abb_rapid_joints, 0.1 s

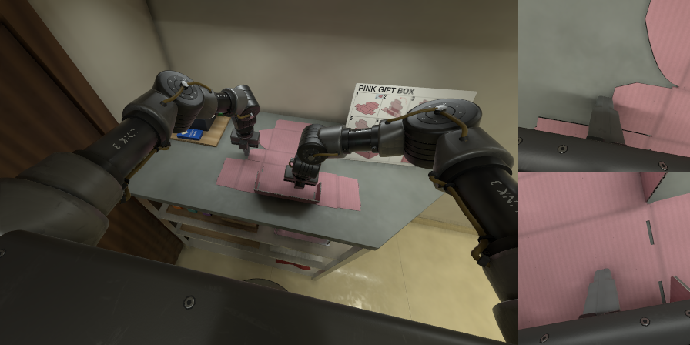R joints 85 3 -118 87 -60 -22 -6, 548 -52 17, 31 0 -95, 0 -100 0, 0. L joints 85 5 -127 47 -54 15 -39, 666 179 13, 10 1 -99, 1 -100 -1, 0. Torso joints 826. Base. Head 11 54. Camera 116 15 652, 57 12 -81, 20 -98 0
T_ROB_R: MoveAbsJ [84.9,3.5,-117.9,87.1,-59.6,-21.7,-6.2], vmax, fine, tool0;
T_ROB_R: g_MoveTo 0.0;
T_ROB_L: MoveAbsJ [84.7,4.6,-127.1,47.1,-54.3,15.5,-38.5], vmax, fine, tool0;
T_ROB_L: g_MoveTo 0.0;
Set_torso [825.8];
Set_base [0.0,0.0,0.0];
Set_head [11.5,54.3];

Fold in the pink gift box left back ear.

T_ROB_R: MoveAbsJ [83.5,3.3,-118.6,84.9,-57.8,-21.4,-8.1], vmax, fine, tool0;
T_ROB_L: MoveAbsJ [84.0,3.5,-127.5,44.6,-53.9,17.0,-39.2], vmax, fine, tool0;
Set_torso [824.6];
Set_head [11.3,54.3];
